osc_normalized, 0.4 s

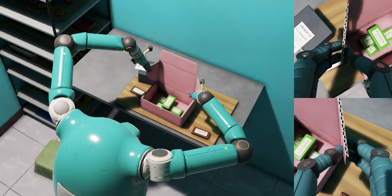R 588 -142 998, 61 40 -68, 55 -83 0, 0, tips 0 -6 145, 12 8 147, -12 9 146. L 588 149 1031, 39 -24 -89, -54 -84 -1, 0, tips 0 7 144, 12 -7 146, -12 -8 146. Base. Camera -579 -568 2354, 56 35 -75, 53 -85 0

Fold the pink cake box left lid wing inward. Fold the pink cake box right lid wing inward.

[-0.070, 0.090, -0.019, 0.020, -0.104, -0.412, 1.00, 0.000, 0.000, 0.000, 0.000, 0.000, 0.000, 0.000, 0.000, 0.000, -0.082, -0.082, -0.028, -0.016, -0.087, 0.414, 1.00, 0.000, 0.000, 0.000, 0.000, 0.000, 0.000, 0.000, 0.000, 0.000, 0.000, 0.000, 0.000]
